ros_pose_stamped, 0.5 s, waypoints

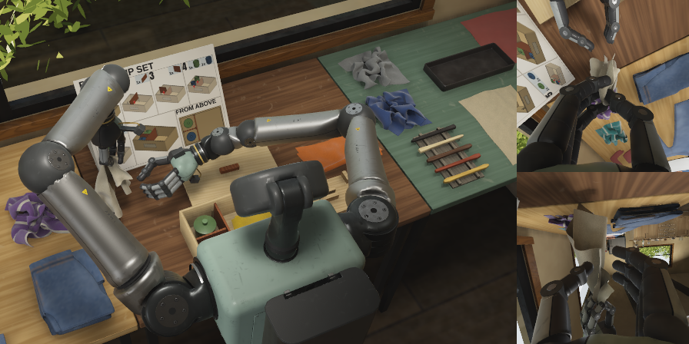R 539 139 149, -2 95 -30, -100 -2 0, 28, tips 0 -23 145, 23 22 146, 0 22 146, -23 21 146. L 563 214 262, 1 -1 -100, -85 52 -1, 0, tips 0 9 145, 23 2 145, 0 -8 148, -23 3 145. Base. Camera -525 382 1554, 55 -30 -78, -42 -91 5
right_pose: {position: {x: 0.5388, y: 0.1389, z: 0.1492}, orientation: {x: -0.575, y: 0.567, z: 0.422, w: 0.412}}
right_gripper: {position: 0.0279}
right_thumb: {thumb_x: 0.0000, thumb_y: -0.0234, thumb_z: 0.1447}
right_index: {index_x: 0.0230, index_y: 0.0223, index_z: 0.1464}
right_middle: {middle_x: 0.0000, middle_y: 0.0222, middle_z: 0.1463}
right_ring: {ring_x: -0.0230, ring_y: 0.0215, ring_z: 0.1464}
left_pose: {position: {x: 0.5635, y: 0.2141, z: 0.2616}, orientation: {x: -0.489, y: 0.872, z: -0.005, w: 0.001}}
left_gripper: {position: 0.0000}
left_thumb: {thumb_x: 0.0000, thumb_y: 0.0092, thumb_z: 0.1450}
left_index: {index_x: 0.0230, index_y: 0.0021, index_z: 0.1449}
left_middle: {middle_x: 0.0000, middle_y: -0.0078, middle_z: 0.1481}
left_ring: {ring_x: -0.0230, ring_y: 0.0027, ring_z: 0.1448}
base: {forward: 0.0000, left: 0.0000, turn_left: 0.000}

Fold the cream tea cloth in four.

right_pose: {position: {x: 0.5379, y: 0.1622, z: 0.1456}, orientation: {x: -0.575, y: 0.567, z: 0.423, w: 0.411}}
right_gripper: {position: 0.0281}
right_thumb: {thumb_x: 0.0000, thumb_y: -0.0235, thumb_z: 0.1445}
right_index: {index_x: 0.0230, index_y: 0.0222, index_z: 0.1464}
right_middle: {middle_x: 0.0000, middle_y: 0.0223, middle_z: 0.1465}
left_pose: {position: {x: 0.5634, y: 0.2141, z: 0.2616}, orientation: {x: -0.489, y: 0.872, z: -0.005, w: 0.001}}
left_gripper: {position: 0.0001}
left_thumb: {thumb_x: 0.0000, thumb_y: 0.0017, thumb_z: 0.1419}
left_index: {index_x: 0.0230, index_y: 0.0024, index_z: 0.1448}
left_middle: {middle_x: 0.0000, middle_y: 0.0010, middle_z: 0.1448}
left_ring: {ring_x: -0.0230, ring_y: 0.0031, ring_z: 0.1446}
base: {forward: 0.0000, left: -0.0003, turn_left: 0.000}
